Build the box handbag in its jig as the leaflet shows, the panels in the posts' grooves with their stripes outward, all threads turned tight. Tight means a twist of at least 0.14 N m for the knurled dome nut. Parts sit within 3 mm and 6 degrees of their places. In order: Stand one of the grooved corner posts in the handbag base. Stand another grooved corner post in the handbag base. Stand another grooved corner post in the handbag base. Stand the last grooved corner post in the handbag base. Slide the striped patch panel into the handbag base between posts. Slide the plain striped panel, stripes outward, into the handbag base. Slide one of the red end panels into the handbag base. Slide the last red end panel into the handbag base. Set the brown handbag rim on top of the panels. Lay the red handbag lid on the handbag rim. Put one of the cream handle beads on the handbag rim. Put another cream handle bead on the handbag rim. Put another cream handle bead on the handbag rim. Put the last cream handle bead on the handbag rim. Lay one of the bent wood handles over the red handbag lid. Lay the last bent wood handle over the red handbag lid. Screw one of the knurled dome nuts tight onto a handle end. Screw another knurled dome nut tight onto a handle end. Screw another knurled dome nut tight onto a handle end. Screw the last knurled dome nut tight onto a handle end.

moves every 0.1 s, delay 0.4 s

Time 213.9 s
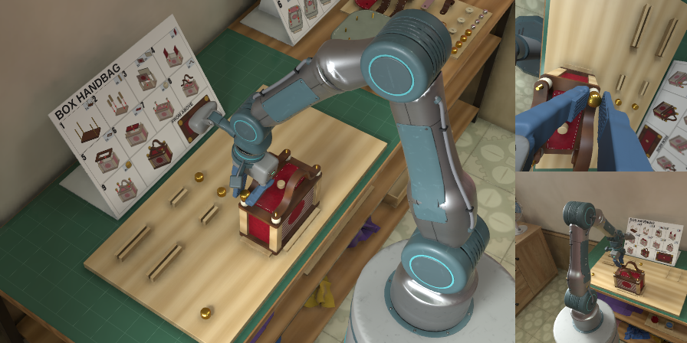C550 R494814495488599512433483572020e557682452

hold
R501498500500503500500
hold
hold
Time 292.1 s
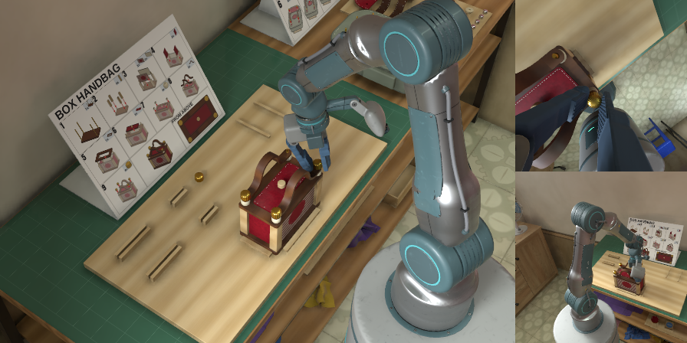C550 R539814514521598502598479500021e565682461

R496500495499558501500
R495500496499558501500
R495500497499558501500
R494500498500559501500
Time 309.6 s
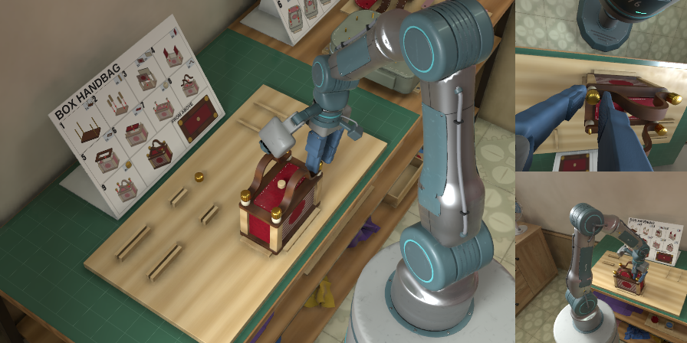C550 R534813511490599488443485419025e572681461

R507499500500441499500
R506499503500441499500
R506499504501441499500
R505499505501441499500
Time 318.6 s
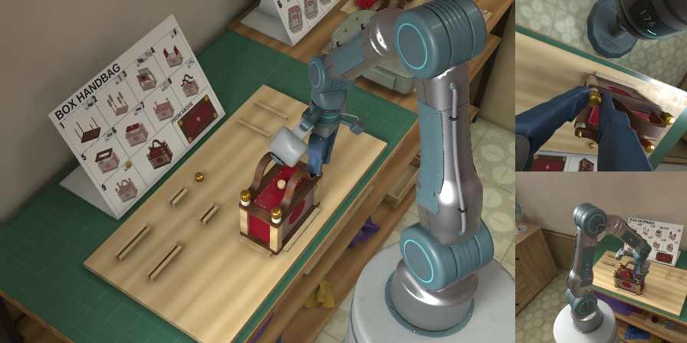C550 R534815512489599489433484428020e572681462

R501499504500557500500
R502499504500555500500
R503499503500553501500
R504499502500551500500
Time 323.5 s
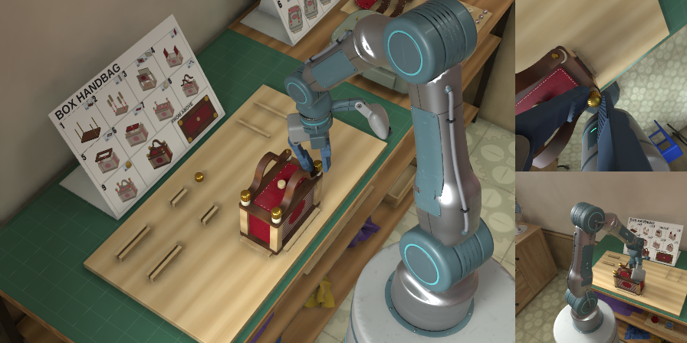C550 R539815514516599500598484490021e567682461

R495499496499558501500
R495499497499558501500
R495499498500557501500
R495499499500557500500
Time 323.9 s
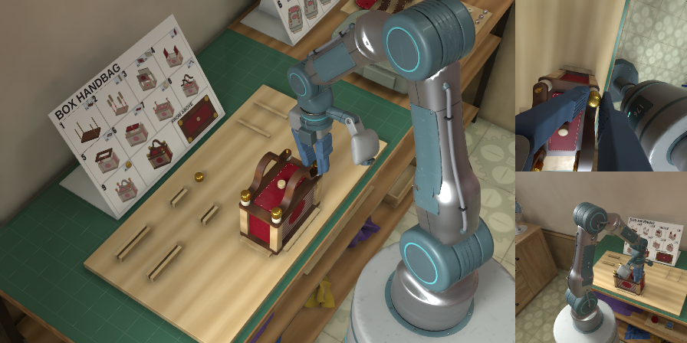C550 R537815512510599489562485423021e567683464

R495499500500558500500
R495499501500558501500
R496499502500557501500
R497499503500557501500
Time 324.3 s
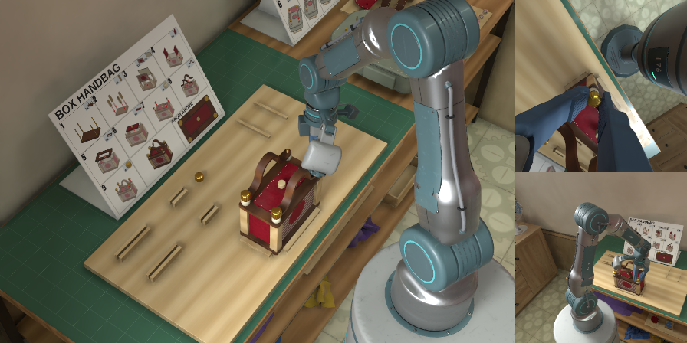C550 R535815511498599485488485402020e570682464

R498499503500557501500
R499499504500558501500
R500499504500558501500
R501499504500558500500
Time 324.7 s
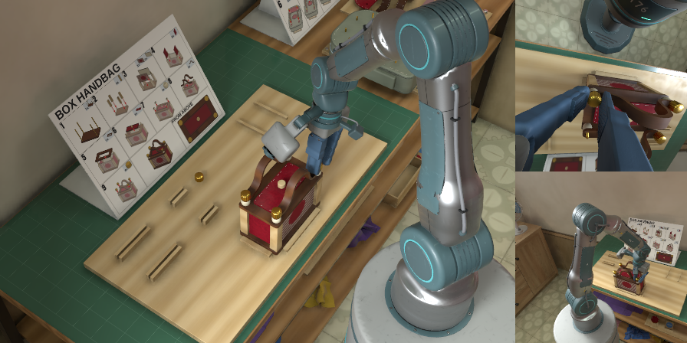C550 R533815512487599491421484441020e572681461

R502499503500555500500
R503499503500553500500
R503499502501551500500
R504499501501550500500
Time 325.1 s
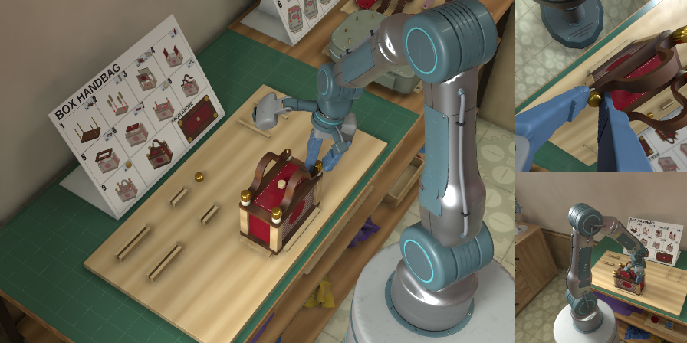C550 R533815515484599503403483517020e574680457

R504499501500547500500
R503499500500532501500
R501499499500514500500
hold
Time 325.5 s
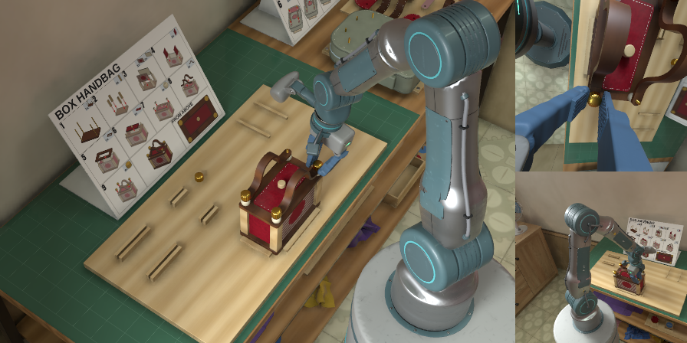C550 R534815517490599513440483578020e573679455

hold
R500499498500500500510
R500499498500500500505
hold
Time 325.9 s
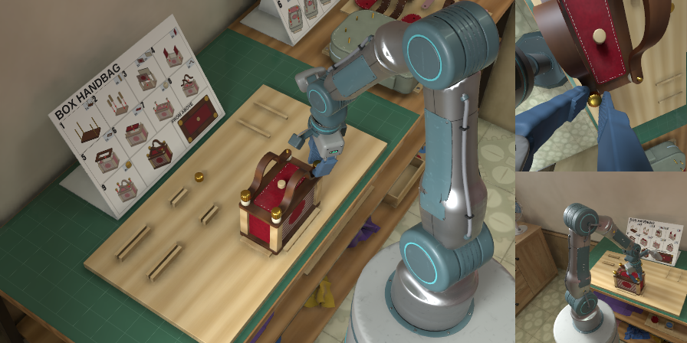C550 R535815517495599516473483595020e573679455

R500500498500499500500
R500500498500498500500
R499498499500492500500
R498496499500484500500
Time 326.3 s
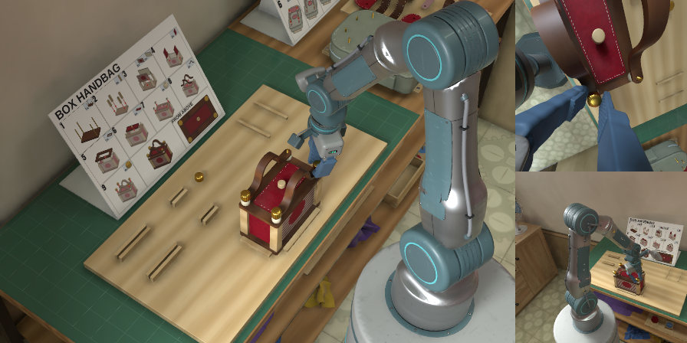C550 R535814517495599516473483595030e573679455

R497495498501470500500
R496495497501457500500
R496497496500450500500
R496498495500447500500
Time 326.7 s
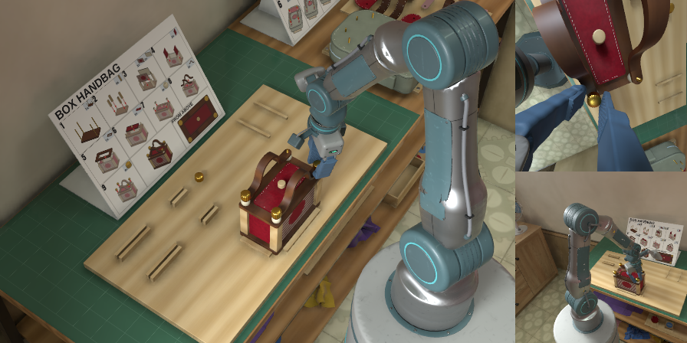C550 R534814517494599516467483593026e573679455

R498500494500447500500
R499501493500447500500
R500502494500457500500
R501503496500470500474
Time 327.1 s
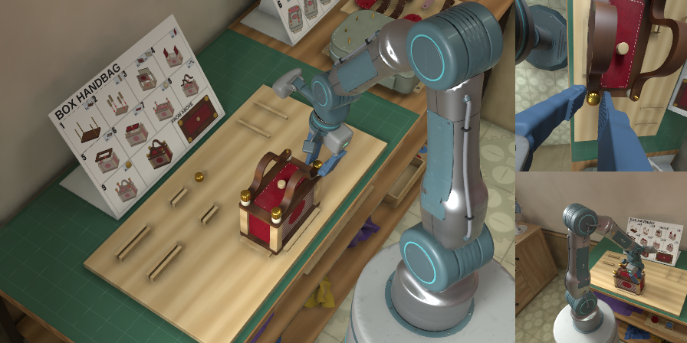C550 R533813516487599510421483559026e574679455

R502502497500484500500
hold
hold
R500499499500502500500
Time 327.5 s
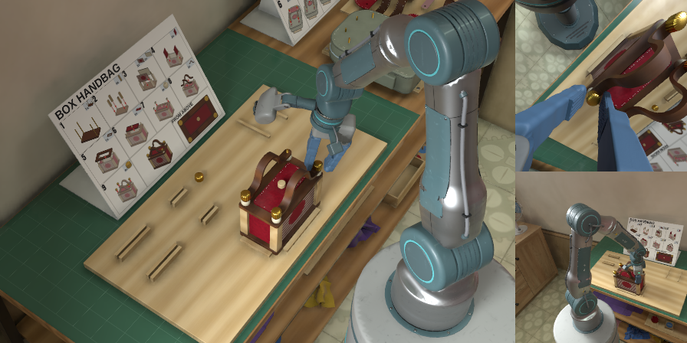C550 R532814514484599501401484498026e573680458

R500499500500519500500
R501499503500540500500
R502499504500552500500
R503499504500554501500
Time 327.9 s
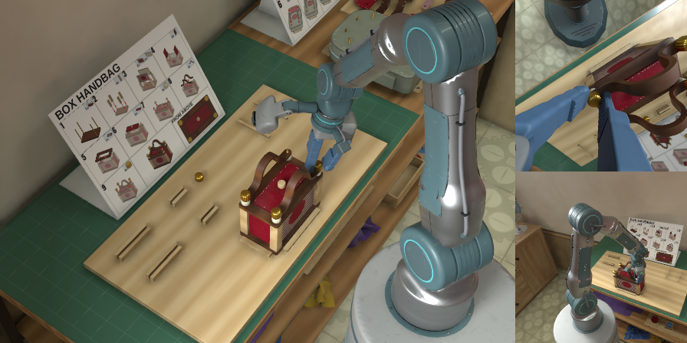C550 R533815514484599499402484489021e573680459

R503499503500552501500
R504499502500550500500
R504499501500545500500
R503499500500528500500
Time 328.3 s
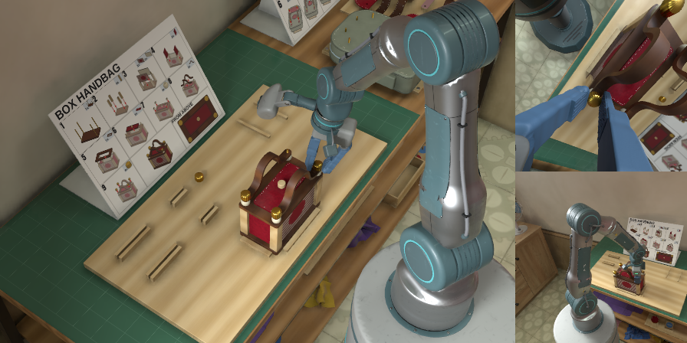C550 R533815515485599508410483541021e574679456

R501499499500511500500
hold
hold
hold
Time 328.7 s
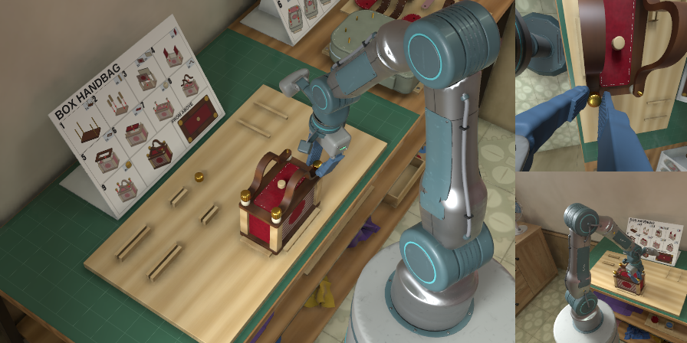C550 R534815517492599515455483588021e573679455

R501499499500509500500
R502499499500516500500
R501499499500513500500
hold
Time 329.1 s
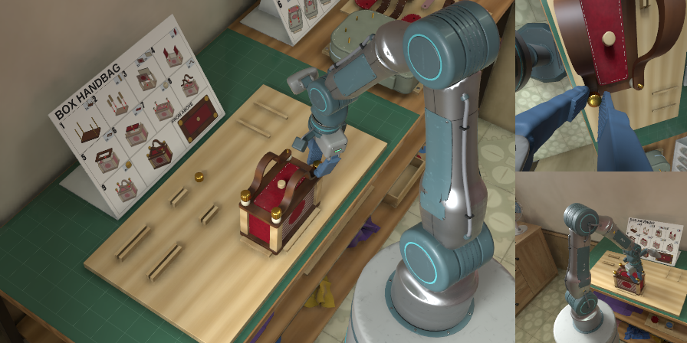C550 R534815517493599515458483589021e573679455

hold
hold
hold
R500499498500500500510
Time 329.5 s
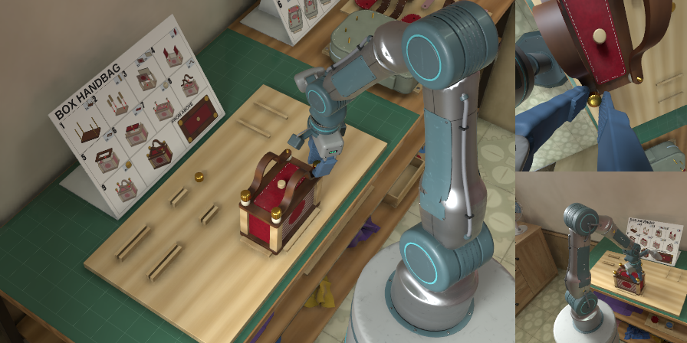C550 R535815517495599516472483595021e573679455

R500499498500500500505
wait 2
R500498499500496500500
R499497499500488500500
R497495499500475500500
R496495498500462500500
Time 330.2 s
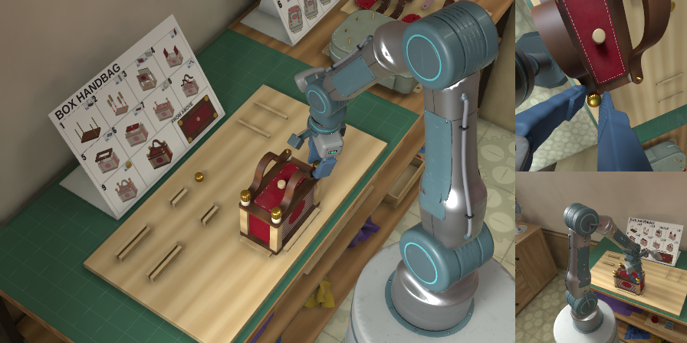C550 R535815517495599516473483595025e573679455

R496496496501452500500
R496498495500449501500
R497499494500448501500
R498499494500448500500
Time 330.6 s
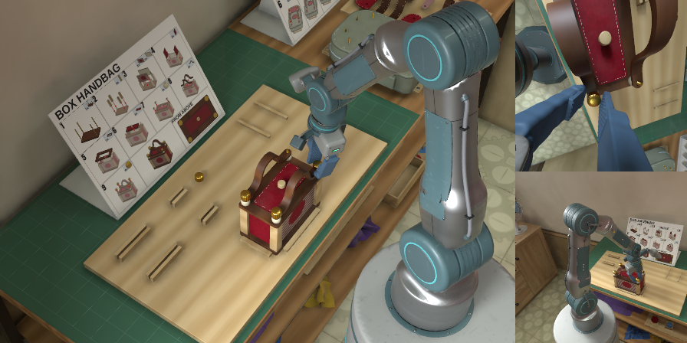C550 R534814517492599515451483586026e574679454

R499499493500448500500
R500498493500448500500
R501499493500448500500
R503499493500448500500
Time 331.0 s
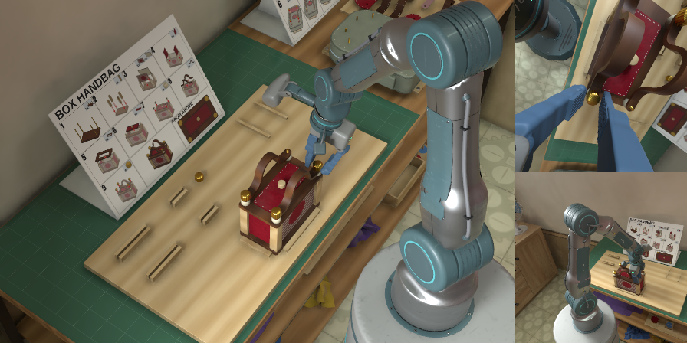C550 R532813515484599507407483534026e574679456

R504500493500449500500
R505501495500449500500
R504502496500455499500
R504503498499466499500
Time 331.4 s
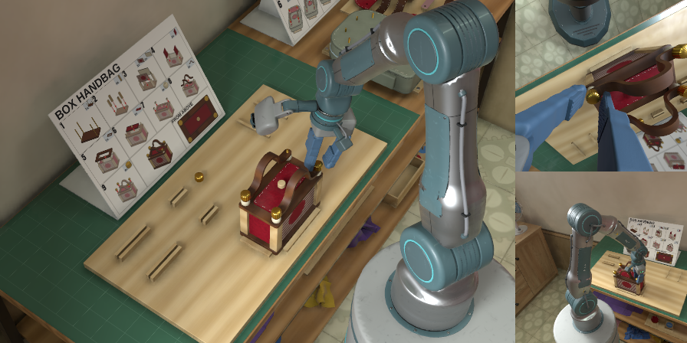C550 R532813513485599496408484463026e573680459

R503502499499480499474
R502501499500492500500
hold
hold
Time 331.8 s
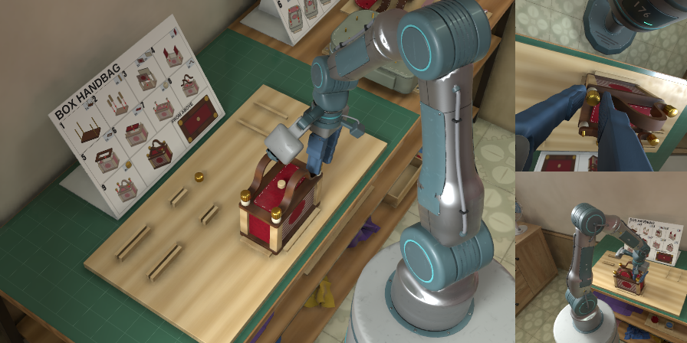C550 R534814511491599488450485415026e571681462

hold
hold
R500499499500512500500
R498499501500532500500
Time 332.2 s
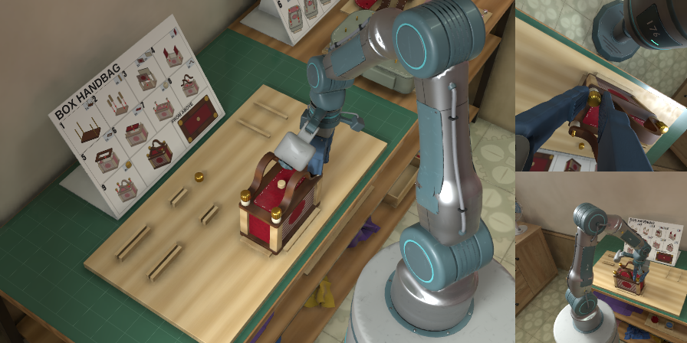C550 R534815511493599486461485409021e571682463

R497499502500548500500
R497499503500554500500
R498499503500554500500
R499499504500555500500
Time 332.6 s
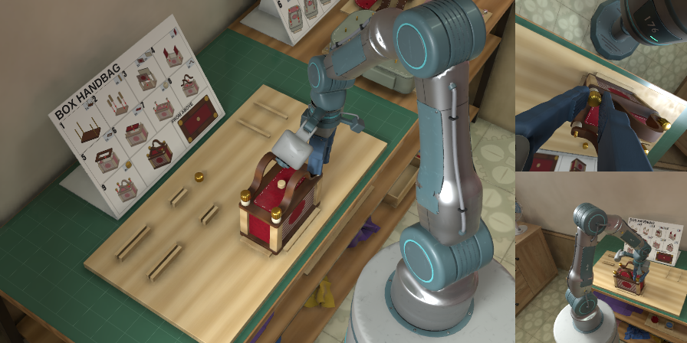C550 R534815512490599487444484418020e571681463

R500499504500555500500
R501499504500555501500
R502499504501554501500
R503499504501553500500
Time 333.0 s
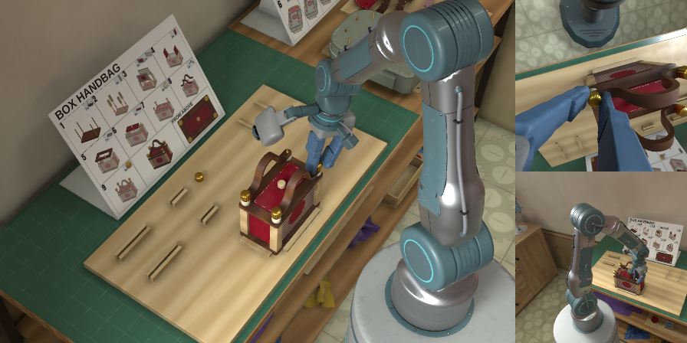C550 R533815514484599497404484479020e573680459

R504499503500552499500
R504499503500551500500
R504499502500545500500
R503499500501528500500
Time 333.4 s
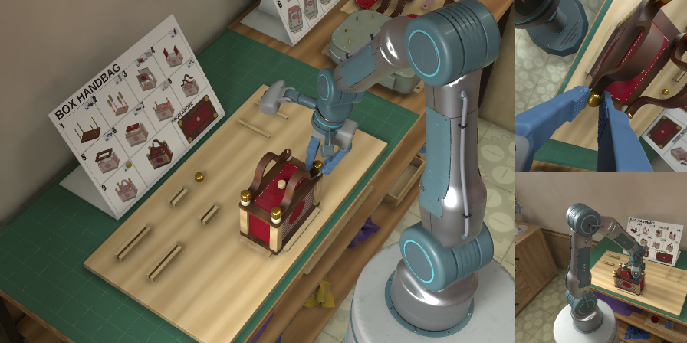C550 R533815516485598509415482550020e574679456

hold
hold
hold
hold
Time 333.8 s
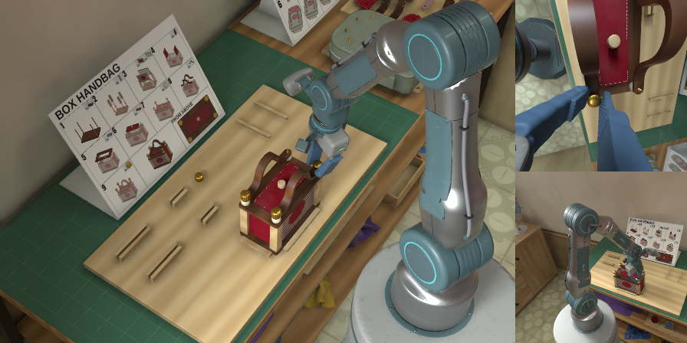C550 R534815517492598515457483589021e573679455

R501499499499509500500
R502499499499516500500
R502499499500514500500
hold
hold
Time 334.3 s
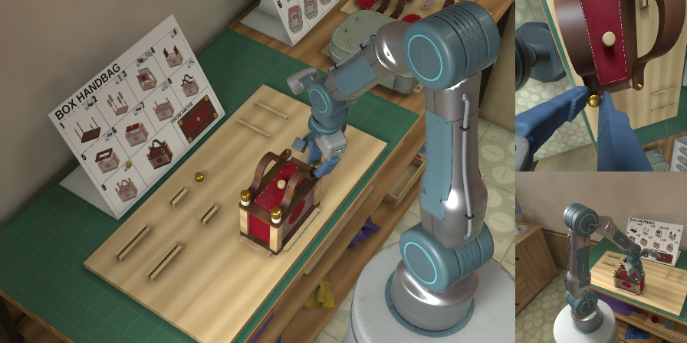C550 R534815517492598516459482589021e573679455

hold
hold
R500499499500500500510
R500499499500500500505
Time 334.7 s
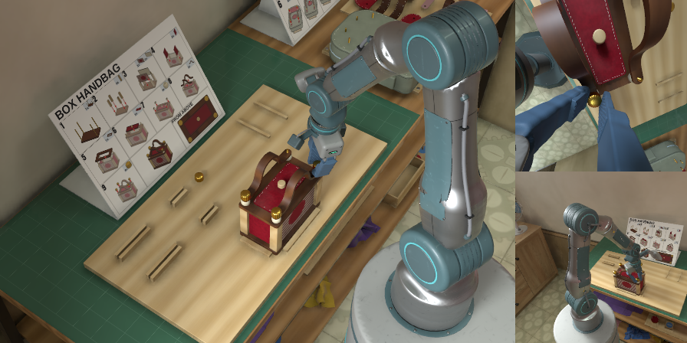C550 R535815517495598517473482595020e573679455

hold
hold
hold
hold
hold
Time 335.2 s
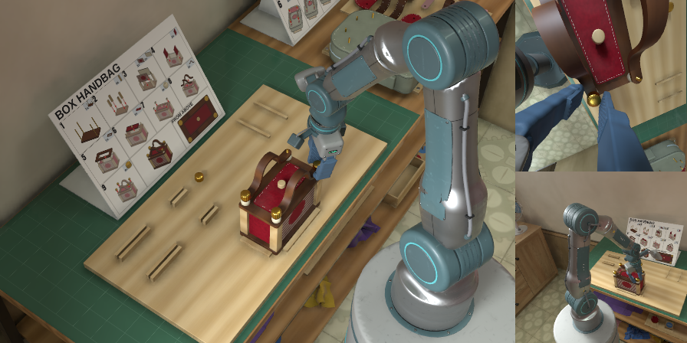C550 R535815517495598517473483595028e573679454

hold
R500494500
R500489501500499500500
R499483501500497500500
R498480500500494500500
R492472501500488500500
R485466502500481500500
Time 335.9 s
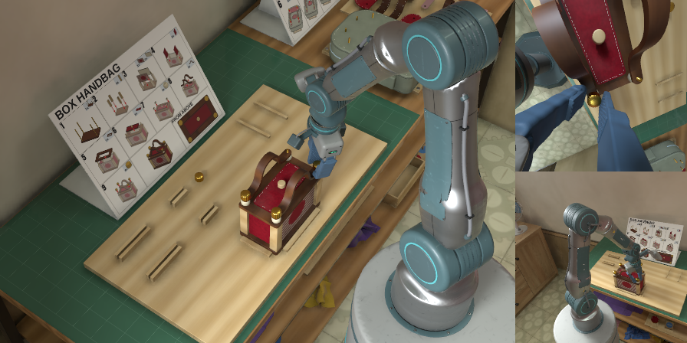C550 R535814517495599516473483595025e574679453

R474465504500474500500
R464471506500470500511
R454480508500465500500
R447489508500461501500
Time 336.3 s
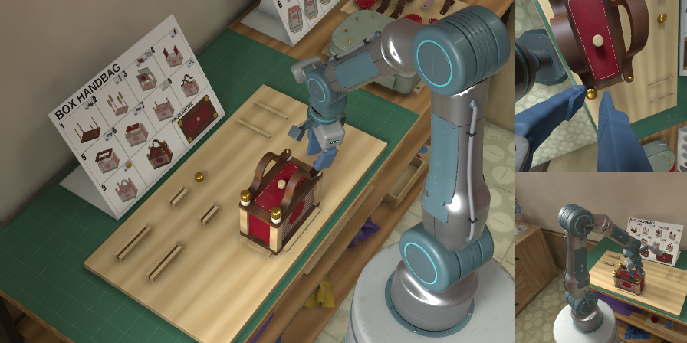C550 R533805518493599516461483591025e577678448

R444498508500457501500
R445505508500455501500
R447512508500454501500
R449518508500454501500
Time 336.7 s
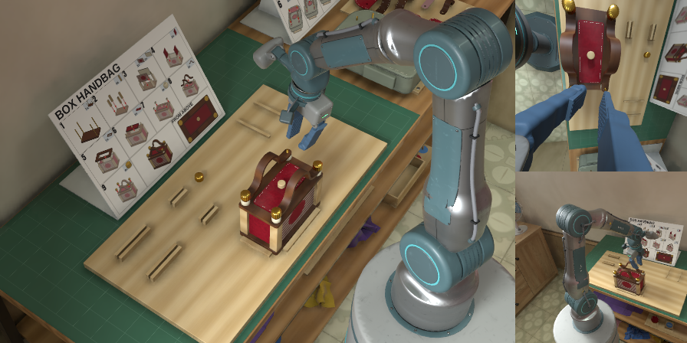C550 R517794521488599512426483565036e572679452

R451524507500455501500
R454529506499455501500
R458535506499455502500
R462540506499456502500
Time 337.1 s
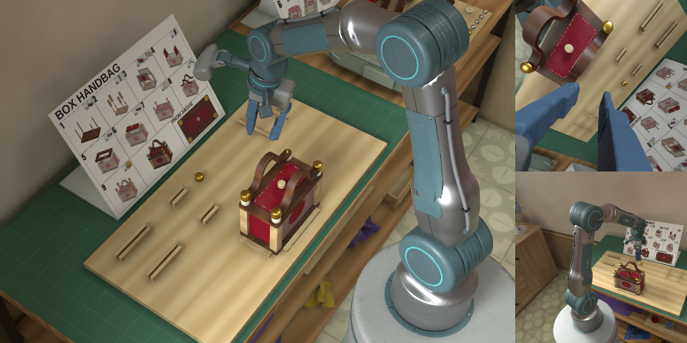C550 R495797524484599502402484509036e558685464

R468545505500459501500
R474548504500462501500
R482549502500466501500
R489546501500472501500
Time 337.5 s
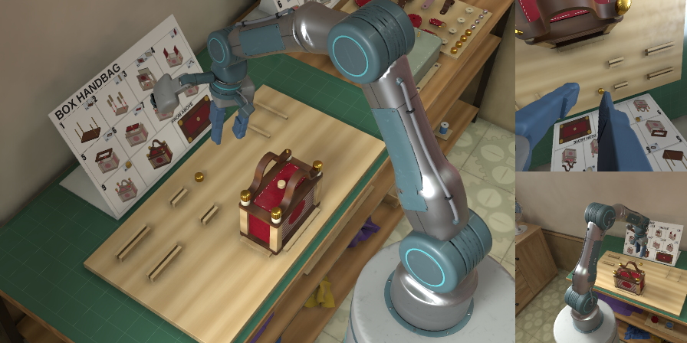C550 R477810528486599492416484449036e542698477

R495536500501481501500
R499524500501488501500
R501512500
R501505500
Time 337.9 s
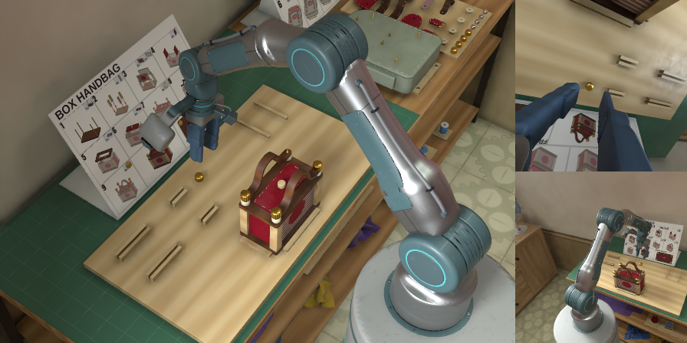C550 R467829529492599485452483414036e529712486

R501501500500500500500
R501500499
hold
hold
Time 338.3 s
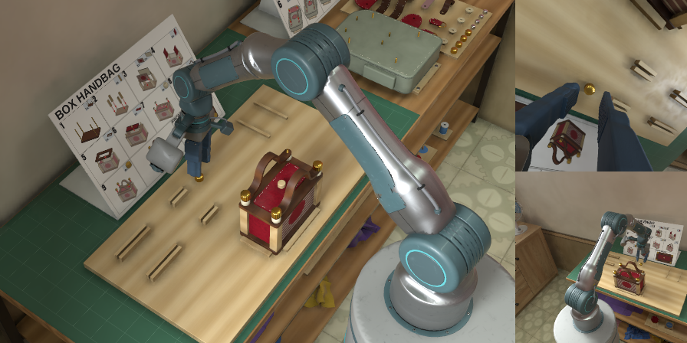C550 R466838529493599485466484407036e526717488

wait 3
R501498500
hold
hold
R501499500
hold
hold
R501507500500500500491
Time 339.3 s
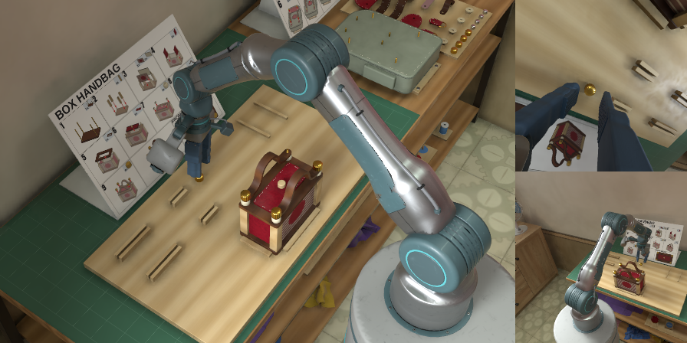C550 R466838530494599485466484407036e526717488

R501516500
R501521501
R501517501500501500500
R502512501
R502507502
hold
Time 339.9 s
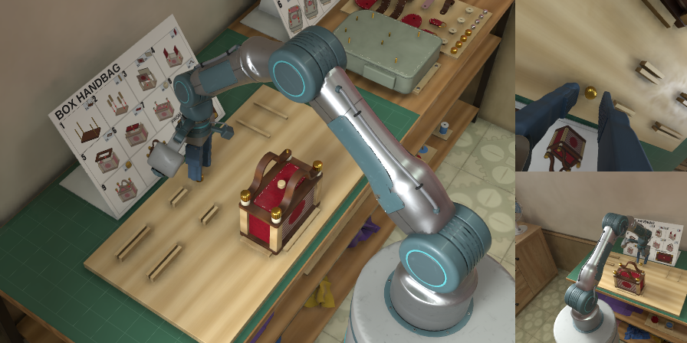C550 R466844530494599484466483408027e525720490

hold
hold
R501499499500500500473
hold
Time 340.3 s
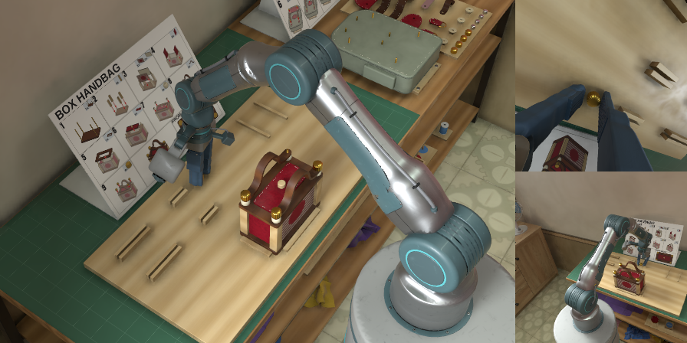C550 R466848531494599485465483408027e524722492

hold
hold
R501499500
hold
hold
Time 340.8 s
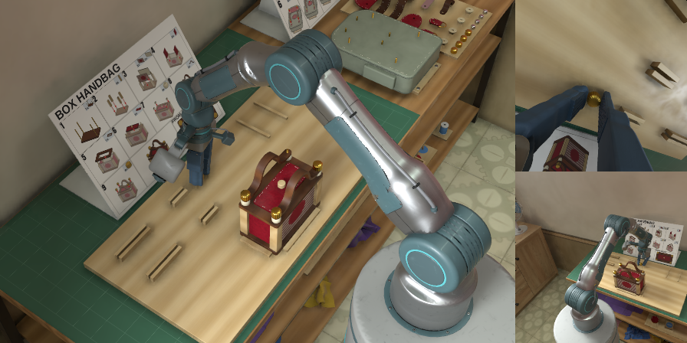C550 R466848531494599485465484408020e524722491

R501488499500496500500
R503476499500491500500
R509461499500481500500
R517453498500472500500
R525449497500465500500
R532451497500460499500
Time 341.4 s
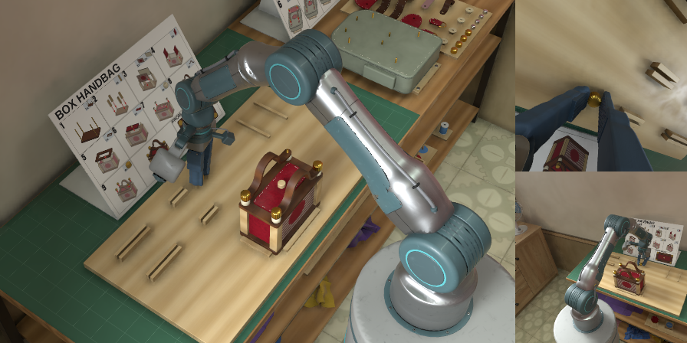C550 R466845531494599484468483407020e525720491

R538455496500457499500
R542460496500455498500
R545464496500455498500
R547467497500455498500
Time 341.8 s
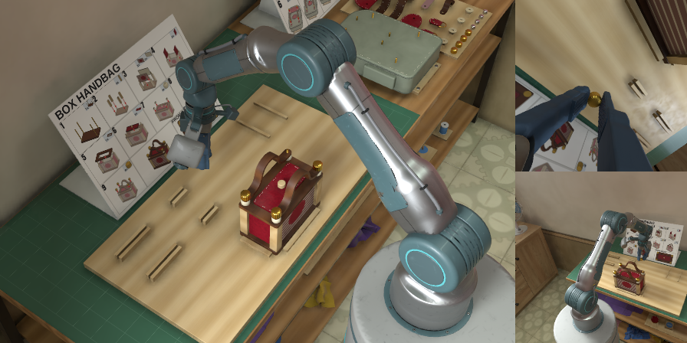C550 R474828530500599484507484402020e532709485

R550471497500455499500
R552474496500456499500
R554479495500459498500
R553485496500464498500
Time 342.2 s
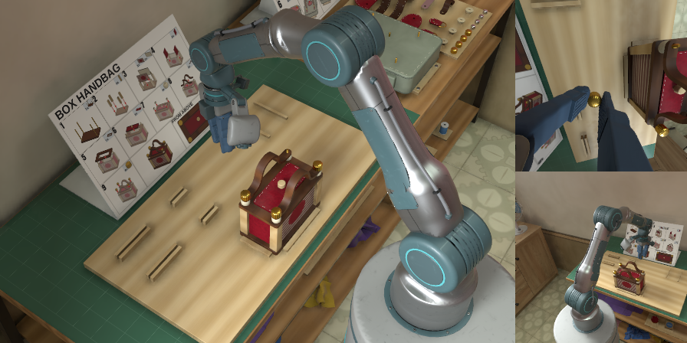C550 R490813528510599488563485424020e543697478

R544494496500472499500
R534502497500480499500
R521509498500487499500
R511513499501492499500
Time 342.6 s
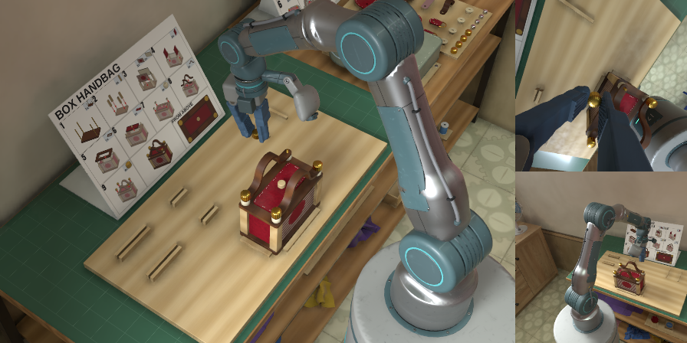C550 R510803527515599496595484472020e556687469

R504513499
R501511498500499500500
R500508499
R501506499
